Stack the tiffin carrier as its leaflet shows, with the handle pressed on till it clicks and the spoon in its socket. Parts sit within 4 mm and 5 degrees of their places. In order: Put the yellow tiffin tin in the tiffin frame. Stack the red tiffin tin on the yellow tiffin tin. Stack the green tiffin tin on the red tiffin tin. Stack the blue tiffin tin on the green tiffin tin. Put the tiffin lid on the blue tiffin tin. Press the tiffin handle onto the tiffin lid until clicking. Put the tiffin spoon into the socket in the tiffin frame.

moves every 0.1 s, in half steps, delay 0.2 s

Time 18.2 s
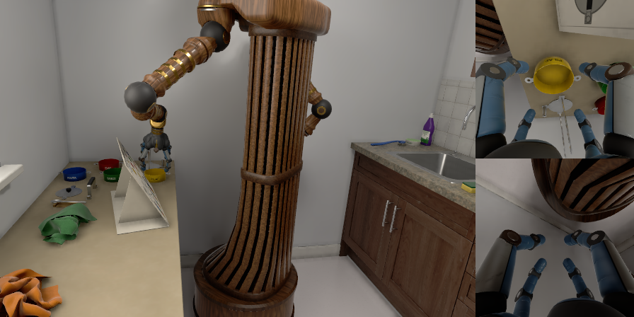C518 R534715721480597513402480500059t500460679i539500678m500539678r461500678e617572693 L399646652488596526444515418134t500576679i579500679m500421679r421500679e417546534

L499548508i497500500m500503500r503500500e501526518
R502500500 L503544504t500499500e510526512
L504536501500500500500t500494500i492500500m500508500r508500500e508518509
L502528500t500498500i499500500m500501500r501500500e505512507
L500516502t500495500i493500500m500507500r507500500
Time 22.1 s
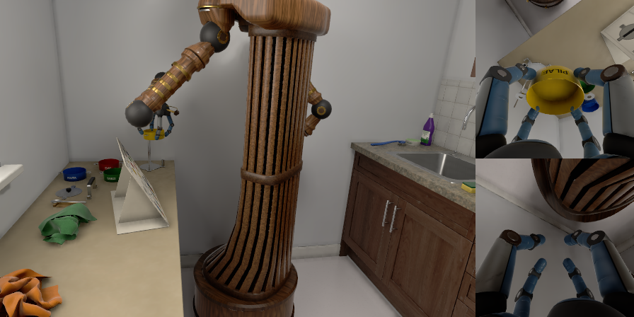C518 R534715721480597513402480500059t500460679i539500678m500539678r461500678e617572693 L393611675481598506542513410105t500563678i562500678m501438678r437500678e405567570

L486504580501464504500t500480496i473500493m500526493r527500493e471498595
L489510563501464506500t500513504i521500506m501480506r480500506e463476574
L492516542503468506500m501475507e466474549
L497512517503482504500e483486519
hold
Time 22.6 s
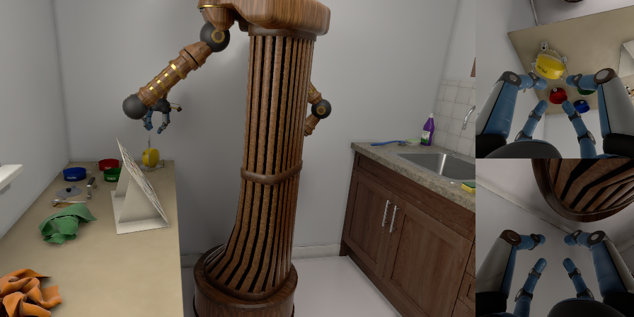C518 R534715721480597513402480500059t500460679i539500678m500539678r461500678e617571693 L388611698477597496573515433072t500549677i542500675m500457676r457500675e393565598

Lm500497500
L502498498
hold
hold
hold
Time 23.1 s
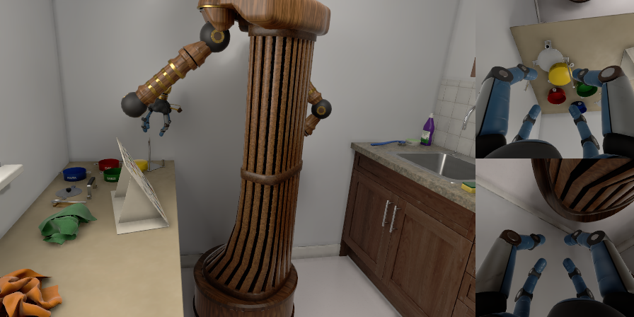C518 R534715721480597513402480500059t500460679i539500678m500539678r461500678e617571693 L388612699476597496576516437100t500560679i560500679m500440679r440500679e391563600

L499500496500506500500t500501500i501500500m500499500e489486496
L495500495500514498500t500507500i507500500m500493500r494500500e476470490
L489498494499524496500t500512500i512500500m500488500r488500500e466454484
L487500494497530494500t500514500i515500500m500486500r485500500e470456479
L484500493497534494500e478464480
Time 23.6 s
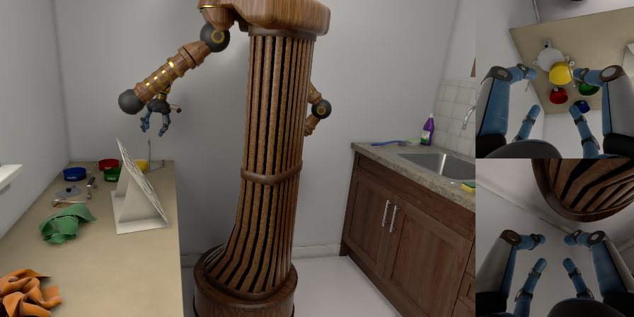C518 R534715721480597513402480500059t500460679i539500678m500539678r461500678e617572693 L387613699477597498571515431107t500564679i563500679m500437679r437500679e389560599

L484502493497536494500m500494500e483472477
L482500493499536494500e485472476
L482500493499536494500e486472478
L482500493499536494500e487472482
L482500493497534494500
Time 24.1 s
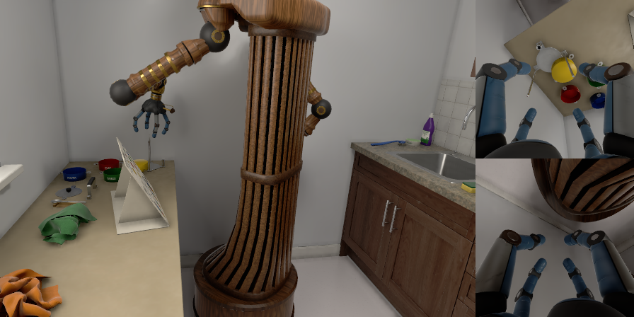C518 R534715721480597513402480500059t500460679i539500678m500539678r461500678e617572693 L382613697482598502545510411131t500575679i576500679m500425679r424500679e382550594

L484500493497534494500
L485500495499536494500
L482500493499536494500
L482500493497534494500e496488491
L485500495497534494500e497492494
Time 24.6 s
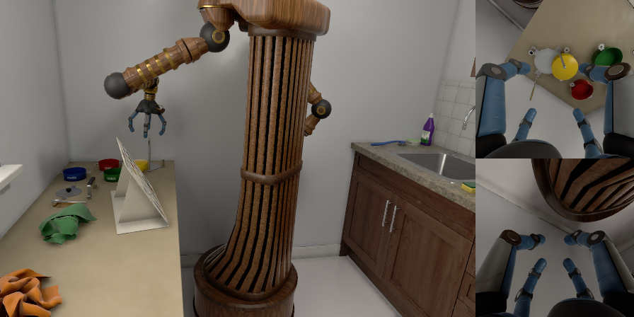C518 R534715721480597513402480500059t500460679i539500678m500539678r461500678e617572693 L377614696488599505513506401131t500575679i576500679m500424679r424500679e379543589

L483500495497536494500
L483500495497536494500
L485502495499534494500
L484502493499534494500
L482500493497534494500
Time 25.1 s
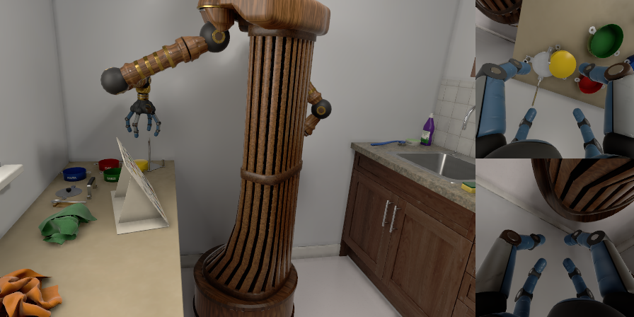C518 R534715721480597513402480500059t500460679i539500678m500539678r461500678e617572693 L373614694495600505482504402131t500575679i576500679m500424679r424500679e377538587

L483500495497536496500
L483500495499536496500
L485500495497534494500e489476506
L485500495497534494500e488476510
L487502496497536494500e490480512
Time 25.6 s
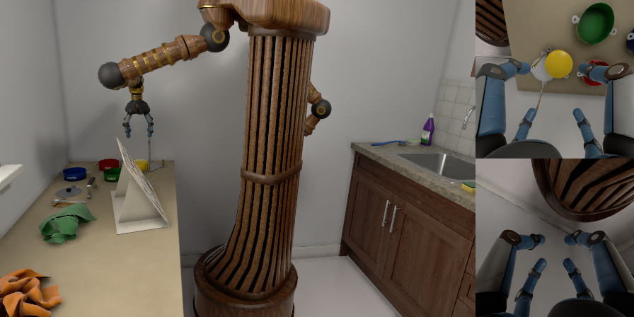C518 R534715721480597513402480500059t500460679i539500678m500539678r461500678e617572693 L367615693502600503447504415131t500575679i576500679m500424679r424500679e374533587

L487502496497536494500e492484512
L489504496497534494500e492488514
L491512496499532496500e494492513
L493536495500522498500
L495560495500510500500
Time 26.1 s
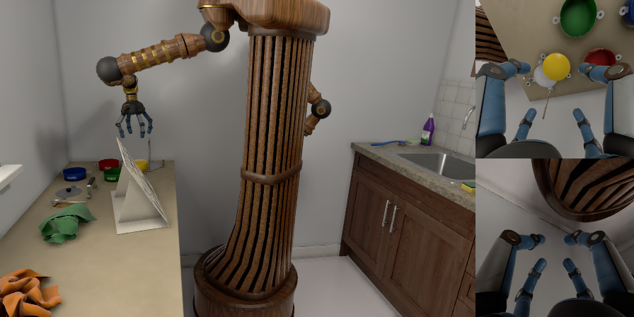C518 R534715721480597513402480500059t500460679i539500678m500539678r461500678e617571693 L364617691508600499422505437131t500575679i576500679m500424679r424500679e372528590

L501574496
L507574497
L508558499
L506538499e504514509
L504518499e499504506
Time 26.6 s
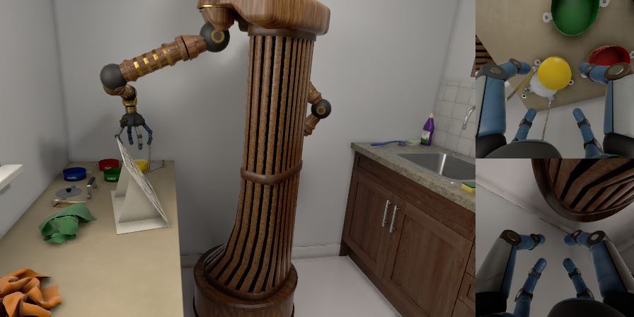C518 R534715721480597513402480500059t500460679i539500678m500539678r461500678e617571693 L363634690509600498418506443131t500575679i576500679m500424679r424500679e374535593

L504504499500500500500
L504498499
hold
hold
L504510499t500498500i497500500m500502500r502500500
L504524499t500495500i492500500m500507500r508500500
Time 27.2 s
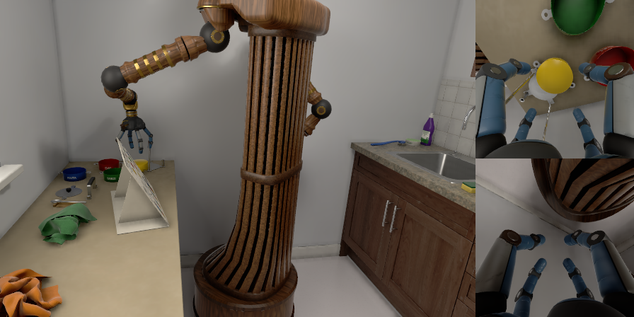C518 R534715721480597513402480500059t500460679i539500678m500539678r461500678e617572693 L364638690509600498418506443131t500575679i576500679m500424679r424500679e375537594

L506542499t500498500i498500500m500502500r502500500
L508554499500500502500t500494500i492500500m500508500r509500500
L510554498t500501500i502500500m500498500r498500500
L508548499
L506542499
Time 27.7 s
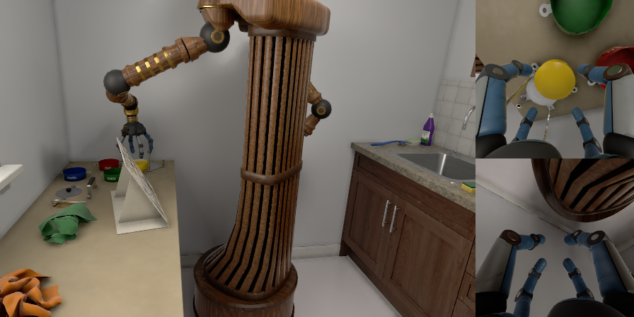C518 R534715721480597513402480500059t500460679i539500678m500539678r461500678e617572693 L364647690509600498418506443123t500572679i571500679m500429679r429500679e377542595

L506540499
L504532497e506512511
L504524499e504506509
L504512499
hold
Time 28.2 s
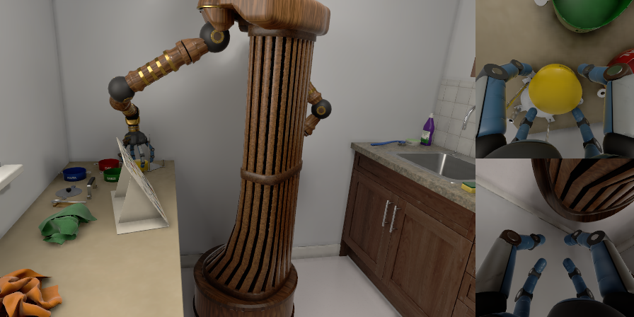C518 R534715721480597513402480500059t500460679i539500678m500539678r461500678e617572693 L366658690509600498418506443126t500573679i572500679m500427679r427500679e380547598

hold
hold
hold
hold
R491492496497500505500t500497500i504500500m500504500r496500500 Lt500497500i497500500m500503500r503500500
R480482490496500511500t500491500i509500500m500509500r491500500 Lt500492500i492500500m500508500r508500500
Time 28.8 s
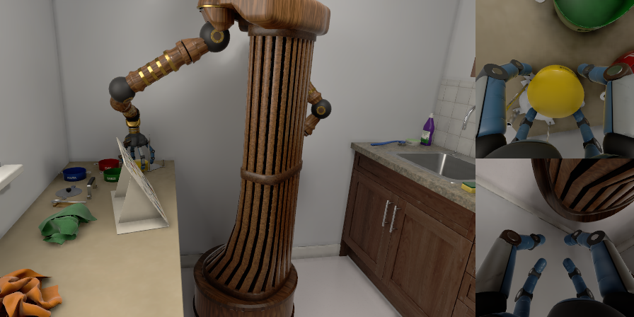C518 R534715721480597513402480500059t500460679i539500678m500539678r461500678e617571693 L366661690508600498418506443126t500573679i573500679m500427679r427500679e380548598

R465470484493498520500t500486500i514500500m500514500r486500500 Lt500488500i488500500m500512500r512500500
R452460481489498527500t500483500i517500500m500517500r483500500 Lt500498500i499500500m500501500r501500500
R441454476487498531500t500482500i519500500m500519500r481500500 Lt500493499i490500499m500510499r510500499
R438452473486496533500t500482500i519500500m500519500r481500500 Lt500485497i478500496m500522496r522500496
R436450473486496533500t500482500i519500500m500519500r481500500 Lt500475494i465500491m500535491r535500491
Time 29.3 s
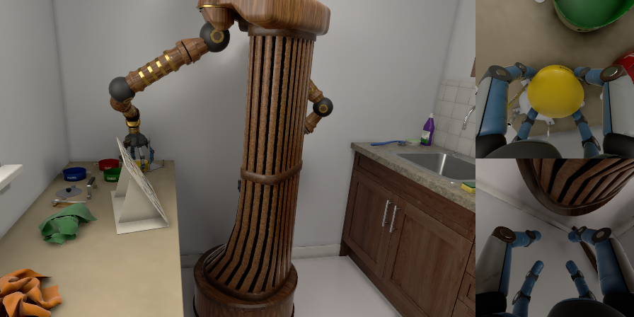C518 R526709718467594508406467501085t500447679i552500678m500552679r448500678e621569698 L366661690508600498418506443109t500564679i564500679m500435679r436500679e380548598

R434448474486496535500t500487500i515500500m500515500r485500500 L500496500t500476493i467500490m500532490r534501490
R434448472484498535500m500509500r491500500 L500482500t500479495i470500492m500529492r531501492
R436450471484498535500i504500500 L498464500t500481496i473500493m500526493r527501493
R436450473486496535500 L496442499t500483496i475500494m500524494r525501494
R436450473486496535500 L496424499t500484496i477500494m500522494r524501494
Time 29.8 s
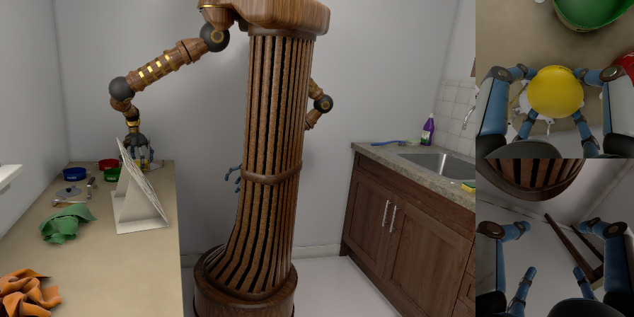C518 R507695710440580495420441505134t500423679i576500679m500576679r424500679e624567713 L366659690508600498418506443101t500561678i561500678m500440678r439499678e380547598

R434450472486496535500 L491410494t500485497i478500495m500521495r522501495e478454480
R434450472486496535500 L490404488m500520495e478448478
R436450471486498535500 L488400482i479500495e481448473
R436452471486498533500 L492398477e484450468
R434452472486496533500 L504402469501496496500e492456457
